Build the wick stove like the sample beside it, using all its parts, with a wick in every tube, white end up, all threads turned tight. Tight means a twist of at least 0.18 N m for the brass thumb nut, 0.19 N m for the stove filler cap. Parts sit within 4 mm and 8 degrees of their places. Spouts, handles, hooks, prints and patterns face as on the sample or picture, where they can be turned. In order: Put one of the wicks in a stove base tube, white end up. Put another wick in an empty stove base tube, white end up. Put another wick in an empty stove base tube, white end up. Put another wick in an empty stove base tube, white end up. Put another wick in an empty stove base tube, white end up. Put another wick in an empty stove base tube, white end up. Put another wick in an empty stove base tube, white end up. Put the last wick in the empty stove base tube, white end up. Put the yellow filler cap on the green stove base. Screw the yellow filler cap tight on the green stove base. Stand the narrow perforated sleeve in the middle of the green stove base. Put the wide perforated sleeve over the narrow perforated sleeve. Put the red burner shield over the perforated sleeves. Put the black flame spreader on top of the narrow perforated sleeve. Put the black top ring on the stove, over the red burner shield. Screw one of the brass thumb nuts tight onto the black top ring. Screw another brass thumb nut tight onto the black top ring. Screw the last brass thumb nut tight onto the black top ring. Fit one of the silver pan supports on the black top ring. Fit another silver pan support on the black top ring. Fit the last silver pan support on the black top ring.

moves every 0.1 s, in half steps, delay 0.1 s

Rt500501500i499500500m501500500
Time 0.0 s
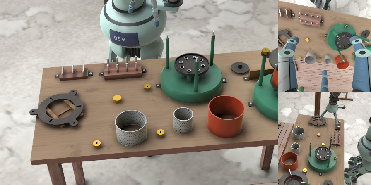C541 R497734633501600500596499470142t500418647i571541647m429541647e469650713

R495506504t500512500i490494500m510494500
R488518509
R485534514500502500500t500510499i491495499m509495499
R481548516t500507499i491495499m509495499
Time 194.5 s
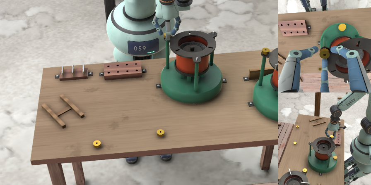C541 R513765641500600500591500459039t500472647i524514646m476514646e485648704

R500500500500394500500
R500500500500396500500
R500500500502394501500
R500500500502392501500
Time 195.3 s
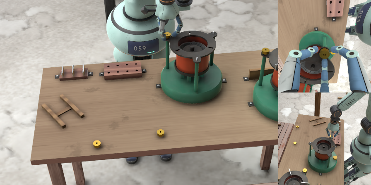C541 R513765641500600500542500591039t500472647i524514646m476514646e485648704

hold
hold
R500500500500502500500t500505500i496498500m504498500
R500500500500504500500
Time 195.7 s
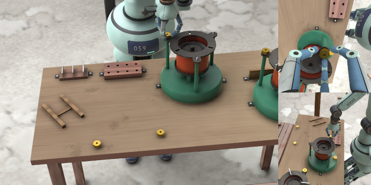C541 R513765641500600500538500592039t500472647i524514646m476514646e485648704

R500500500500504500500t500505500i496497500m504498500
R500500500500504500500t500505500i496497500m504498500
R500500500500504500500t500505500i496497500m504498500
R500500500500512500500t500505500i496498500m504497500
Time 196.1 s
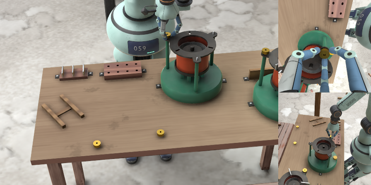C541 R513765641500600500541500591028t500478647i519511646m481511647e485648704

R500500500500546500500t500500499i498499500m500499500
R500500500500582500500t500508496i490495495m510494495
R500500500500596500500t500516492i481489488m520488488
R500500500500600500500t500522488i474485482m526484482
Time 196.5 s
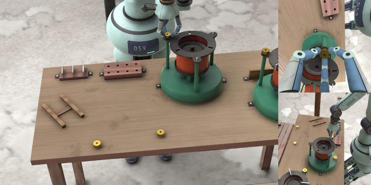C541 R513765641500600500569500573024t500480646i517510647m482511647e485648704

R500498500500600500500t500521489i475486483
R500498500500600500500i476486484m524484484
R500498500500600500500
R500498500500602500500
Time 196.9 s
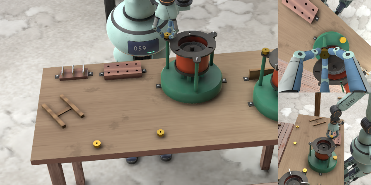C541 R513765641500600500600500506021t500481646i516510646m484511646e486648704

R500498500499602502500
R500498500499602502500
R500498500498602499500
R500498500498600499500
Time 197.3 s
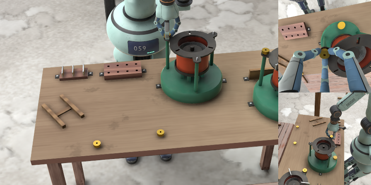C541 R513765641500600500575500434021t500481646i516509646m484511646e486648704

R500498500500600500500t500518491i479487486m521485486
R500498500500600500500t500514493i483490490m516487490
R500498500500602500500
R502498501500596500500
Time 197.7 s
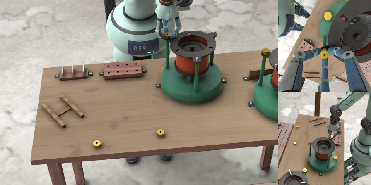C541 R513765641500600500510500400022t500481646i516509646m484510646e486648704

R502498501500560500500
Rt500516493i482489489m518487489
Rt500518492i479488488m521485487
Rt500520490i477486485m523484484
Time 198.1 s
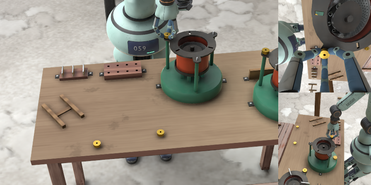C541 R513765641500600500464500407022t500481646i516509646m483510646e486648704

R500498500500508500500i476485484m524483483
R500498500500546500500t500520489
R500498500499584502500t500518491i480487487m521485486
R500498500499602502500t500514493i484489490m517487489
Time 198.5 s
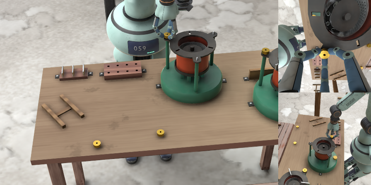C541 R513765641500600500450500413021t500481646i515509646m483510646e486648704

R502498501500608500500
R500498500498608499500
R500498500497600500500t500517492i478490488m518485488
R501498498499564502500t500519490i473492485m517483487
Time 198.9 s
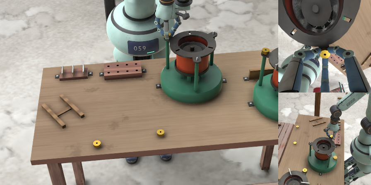C541 R513765642500600500404500473022t500481646i519505646m486511645e485648704

R500498500500522500500t500520489i471495484m518479485
R498498499500504500500i470497484m517477485
Ri470498485m517476485
R500498500500504500500i470499485m516475485
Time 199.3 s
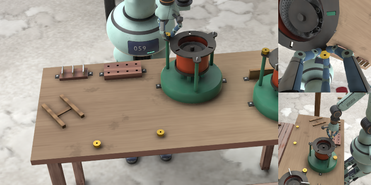C541 R513765641500600500400500501020t500482646i518502645m487514645e486648704

R500498500500524500500
R500498500500542500500i469501484m516473484
R499498502500532500500
Rt501519490i469504485m514470484
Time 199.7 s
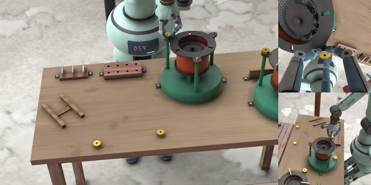C541 R513765641500600500401500517020t500483645i518501645m488515645e486648704

hold
Rt501519490i468507485m513468483
Rt501515493i475504489m512475488
R499496502t500505498i493500497m505493497
Rt500499500i501500500m499500500
R499494502t500497500i502502500m497501500
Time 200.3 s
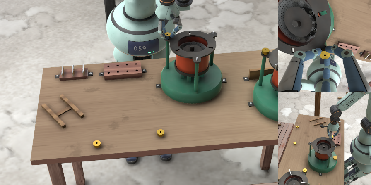C541 R513765641500600500402500521021t500482646i519500645m488516645e486648704

R497490500t500495500i503504500m495501500
R499476502t500489500i509509501m488502501
R500460500500498500500i507513501m489500501
R499452492500484500500t500495500i503510501m492499501
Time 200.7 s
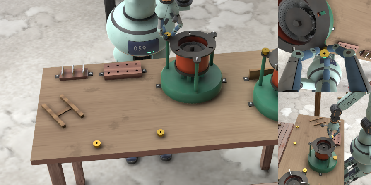C541 R513763641500600500402500522033t500475646i524504645m483517645e485648706

R498454479500470500500m496498500
R496468462500464500500i499502500
R493486450500464500500m499499500
R492502444500464500500i500501500
